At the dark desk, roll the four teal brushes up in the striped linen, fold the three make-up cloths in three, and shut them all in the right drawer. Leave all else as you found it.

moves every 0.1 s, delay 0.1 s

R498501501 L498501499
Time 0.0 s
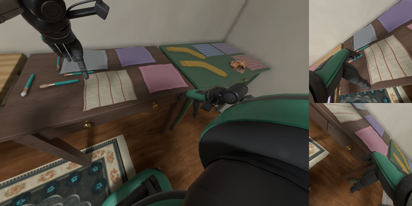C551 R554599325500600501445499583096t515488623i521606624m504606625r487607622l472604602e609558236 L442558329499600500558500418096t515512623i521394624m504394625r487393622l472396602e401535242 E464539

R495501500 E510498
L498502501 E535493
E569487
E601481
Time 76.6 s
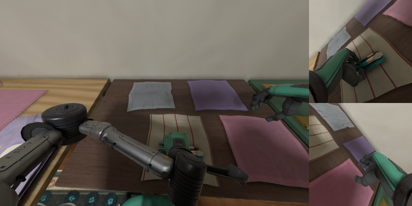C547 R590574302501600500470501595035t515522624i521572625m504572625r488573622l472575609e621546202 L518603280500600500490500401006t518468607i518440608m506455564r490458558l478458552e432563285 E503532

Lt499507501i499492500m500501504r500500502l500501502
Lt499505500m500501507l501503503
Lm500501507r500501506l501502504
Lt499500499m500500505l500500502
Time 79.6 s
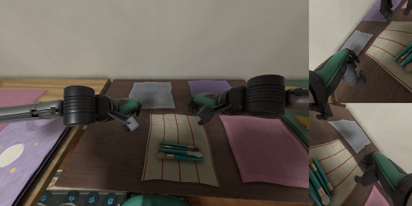C547 R535584305500600500467500594035t515522624i521572625m504572625r488573622l472575609e614515244 L476585304500600500461500408016t517475606i517432607m506457574r490459566l479461559e377538257 E503532

R483503500 L485501506
L494501502501501500500
L498501499
hold
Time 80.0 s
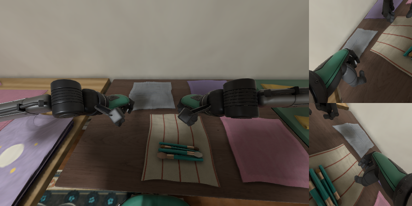C547 R528585305500600500466500594035t515522624i521572625m504572625r488573622l472575609e608512252 L469585308500600500459500409016t517475606i517432607m506457574r490459566l479461559e374537251 E503532

L497501499
hold
hold
R498501497
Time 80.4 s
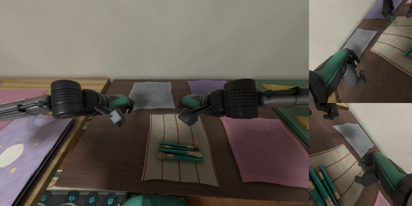C547 R528585305500600500466500594035t515522624i521572625m504572625r488573622l472575609e608512252 L469585308500600501459501409016t517475606i517432607m506457574r490459566l479461559e373537251 E503532

hold
hold
R497501499
hold
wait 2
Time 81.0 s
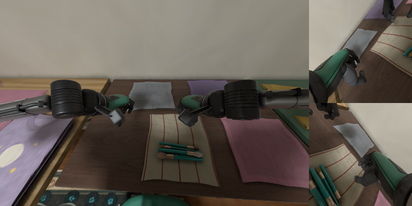C547 R528585305500600500466500594035t515522624i521572625m504572625r488573622l472575609e608512251 L469585308500600501459501409016t517475606i517432607m506457574r490459566l479461559e373537251 E503532

Lt501502504i499496506m500500504r500501501
Lt501512514i498485515m499498520r500502512l500501504
Lt500525518i501471517m498478542r498491538l500499526
Lt498532512i502469509m498445545r495456553l497476546
Lt499524503i505481501m499447529r495433540l492441540
